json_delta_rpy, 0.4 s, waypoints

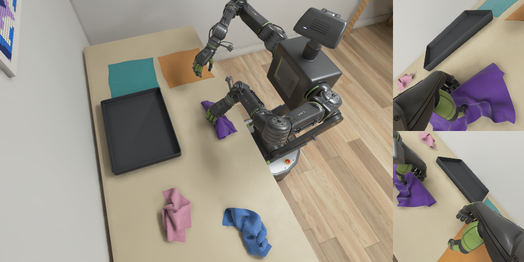R 425 -251 889, -1 1 -100, 94 34 0, 54, tips 15 13 124, 21 82 125, 4 82 125, -13 82 122, -27 84 109. L 449 -8 802, -1 -1 -100, -100 0 1, 38, tips 16 -20 124, 21 -73 125, 4 -73 124, -13 -69 122, -28 -70 109. Base. Camera 788 638 1835, -18 -49 -85, -94 33 0

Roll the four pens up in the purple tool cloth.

{"right": {"position": {"x": 0.4, "y": -0.1, "z": -0.2}, "rotation": {"roll": 0.0, "pitch": 0.1, "yaw": 0.5}, "grip": 0.57, "thumb": {"thumb_x": 0.1, "thumb_y": -0.3, "thumb_z": 0.0}, "index": {"index_x": -0.8, "index_y": -0.4, "index_z": 0.0}, "middle": {"middle_x": 0.0, "middle_y": 0.2, "middle_z": 0.0}, "ring": {"ring_x": 0.0, "ring_y": 0.3, "ring_z": 0.0}, "little": {"little_x": -0.1, "little_y": 0.3, "little_z": 0.0}}, "left": {"position": {"x": 0.2, "y": 0.4, "z": 1.5}, "rotation": {"roll": 0.1, "pitch": 0.0, "yaw": 0.0}, "grip": 0.31, "thumb": {"thumb_x": 0.1, "thumb_y": -6.7, "thumb_z": -0.8}, "index": {"index_x": -0.2, "index_y": 3.4, "index_z": -0.4}, "middle": {"middle_x": 0.0, "middle_y": 0.8, "middle_z": 0.1}, "ring": {"ring_x": 0.1, "ring_y": 1.9, "ring_z": -0.3}, "little": {"little_x": 0.1, "little_y": -0.2, "little_z": 0.0}}, "base": {"forward": 0.7, "left": -0.1, "turn_left": 0.0}}
